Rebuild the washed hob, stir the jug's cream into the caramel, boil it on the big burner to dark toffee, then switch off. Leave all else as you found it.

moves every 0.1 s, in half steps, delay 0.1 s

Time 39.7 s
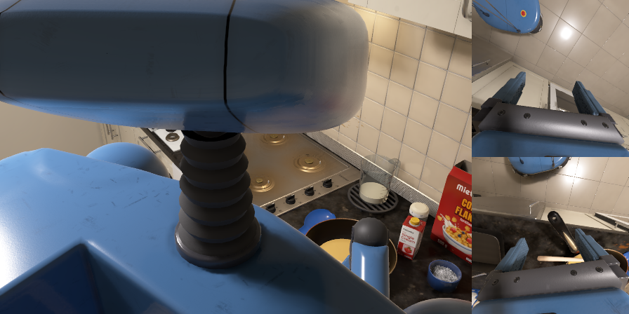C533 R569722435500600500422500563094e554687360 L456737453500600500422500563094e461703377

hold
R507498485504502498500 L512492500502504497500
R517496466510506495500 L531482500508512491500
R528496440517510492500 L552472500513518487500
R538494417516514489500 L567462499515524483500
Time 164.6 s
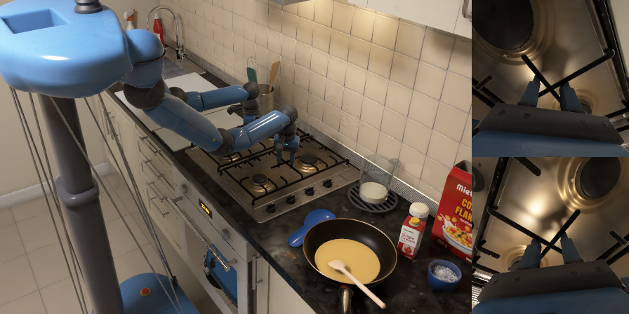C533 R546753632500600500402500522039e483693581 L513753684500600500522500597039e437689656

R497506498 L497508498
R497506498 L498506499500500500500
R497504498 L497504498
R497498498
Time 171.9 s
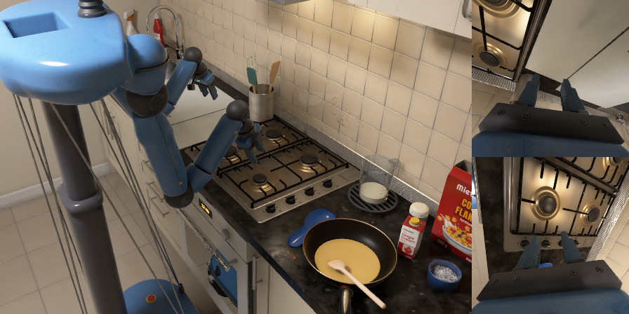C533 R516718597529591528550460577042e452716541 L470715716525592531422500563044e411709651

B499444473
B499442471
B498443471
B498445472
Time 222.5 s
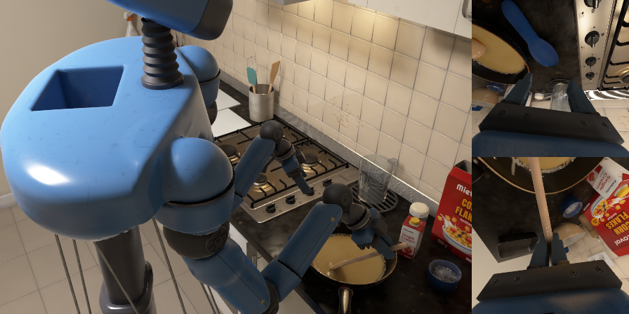C533 R602716474568573488544473586012e510708431 L554722559550587502497500600070e477717514

R585500556
R578498561
R545498559
R507498556
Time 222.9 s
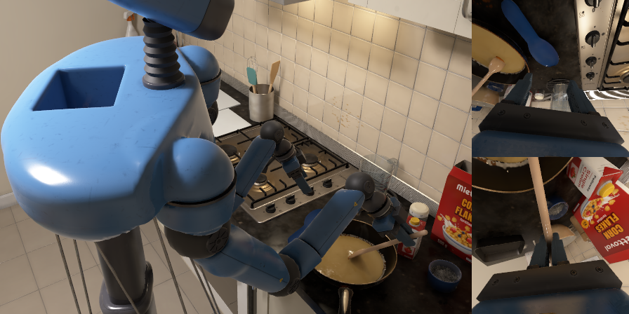C533 R617717484567573488544474586012e523697441 L555722559550587502497500600070e477717514

R463498543
R432498526
R419498501
R423498480
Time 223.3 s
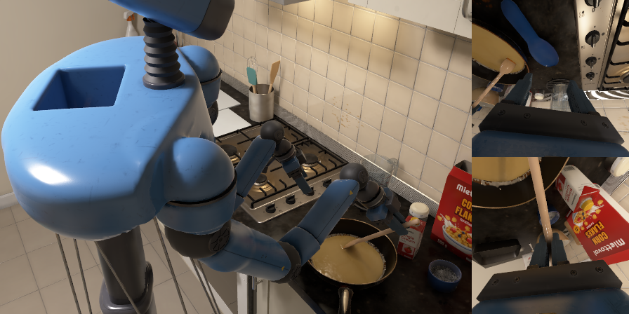C533 R613717496568573489544473586012e521695446 L555722559550587502497500600070e477717514

R455500460
R492500445
R536502440
R569502439
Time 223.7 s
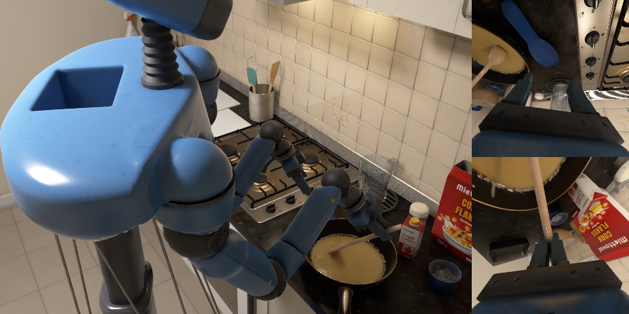C533 R603716488568573489543473586012e514703439 L554722559550587502497500600070e477717514

R587500444
R586500450
R561498456
R528498456
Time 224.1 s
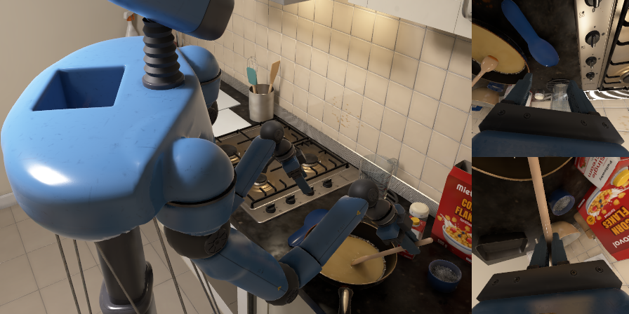C533 R618717477567573488544473586012e522701435 L555722559550587502497500600070e477717514

R489496458
R458498462
R443498471
R441498484
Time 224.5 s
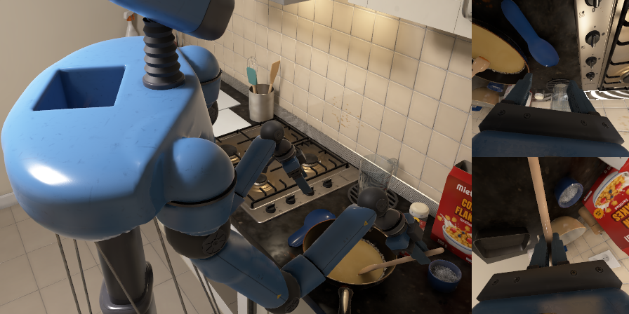C533 R621716468567573489544473586012e520704430 L555722559550587502497500600070e477717514

R458500511
R477502540
R499502570
R511500592
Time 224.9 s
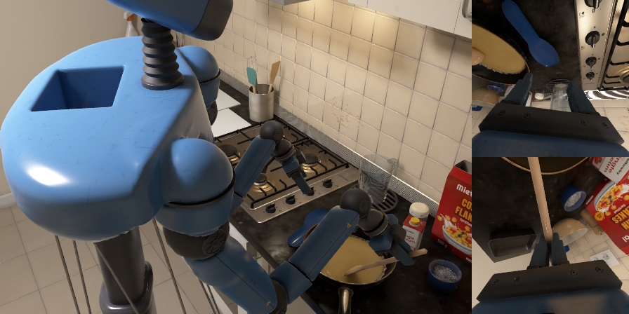C533 R610716469568573488544473586012e514707429 L554722559550587502497500600070e477717514

R512498602
R504498599
R482498574
R460498541
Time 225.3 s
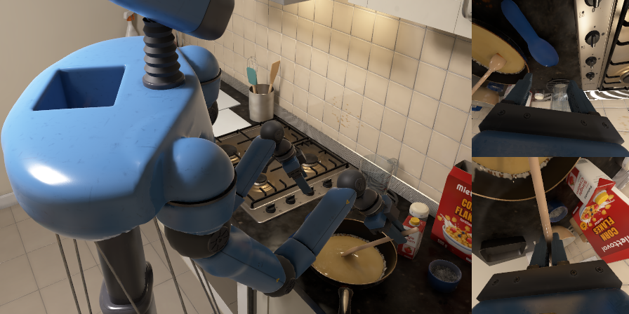C533 R612717490567573488544474586012e520699442 L555722559550587502497500600070e477717514

R443498500
R435498464
R445500437
R466500427
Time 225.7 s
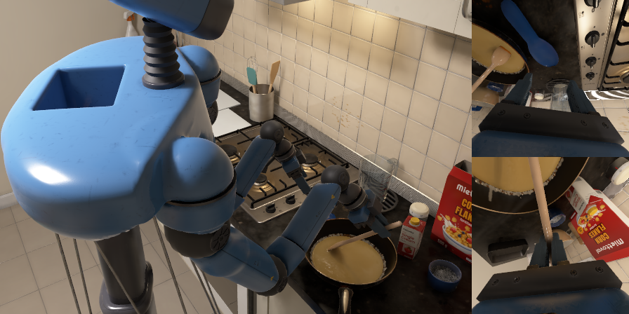C533 R601716492568573489543473586012e513702441 L555722559550587502497500600070e477717514

R502500437
R537502457
R570502487
R590500514
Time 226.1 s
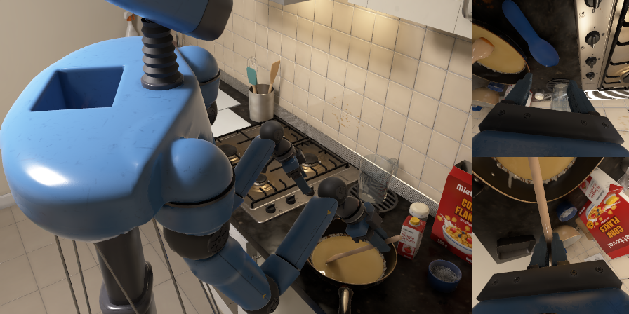C533 R599716479568573489544473586012e511707433 L554722559550587502497500600070e477717514

R597498530
R592498534
R574498518
R552496497
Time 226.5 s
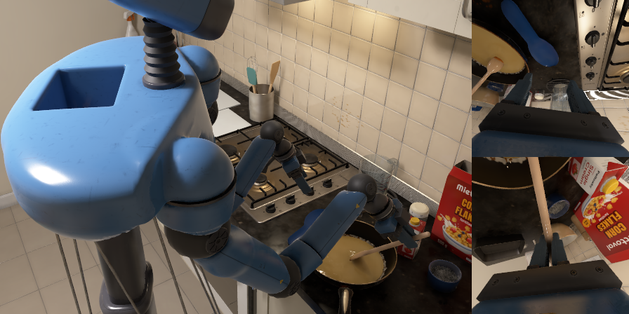C533 R621717484567573488544474586012e524697440 L555722559550587502497500600070e477717514

R526498467
R505498444
R486498437
R471498444
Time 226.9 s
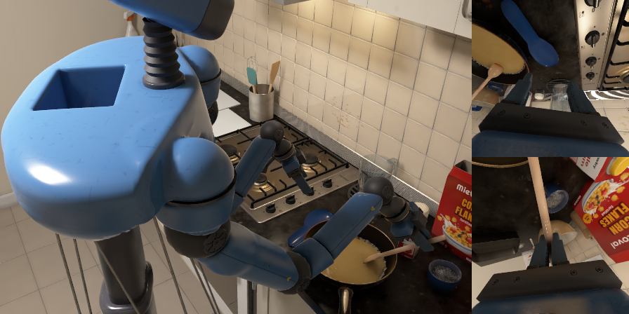C533 R628717478567573489544473586012e527696438 L555722559550587502497500600070e477717514

R462500474
R455500507
R447500542
R439500568
